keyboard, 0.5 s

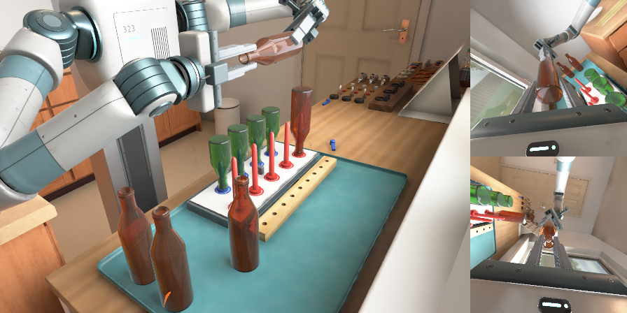R 21 125 664, 61 0 80, 0 -100 0, 24. L 109 130 773, -43 23 -87, -61 64 47, 58. Base. Camera 498, -2 47 88, 100 5 0

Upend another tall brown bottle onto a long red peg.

R> f1 s1 z26 L> x10
